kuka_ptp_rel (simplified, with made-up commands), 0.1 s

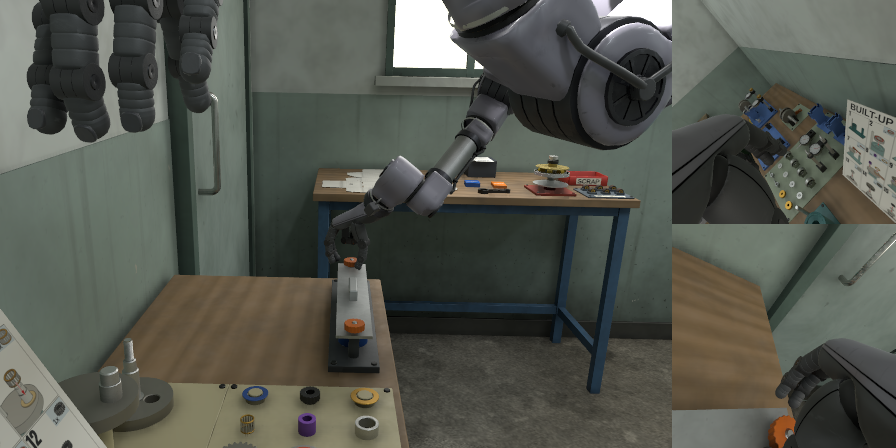R joints -53 38 108 -22 -55 108, 163 -518 74, 1 -4 -100, 44 -90 4, 47, tips 15 17 124, 23 79 125, 5 79 125, -11 40 66, -27 38 59. L joints 59 -7 79 144 110 -146, 679 185 465, 0 0 -100, -65 -76 0, 96, tips 15 12 123, 26 -105 124, 5 -106 125, -16 -106 122, -40 -102 103. Torso joints 603. Base. Camera 731 492 484, -45 -85 -27, -88 47 2

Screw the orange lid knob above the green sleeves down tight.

R: GRIP(50.0)
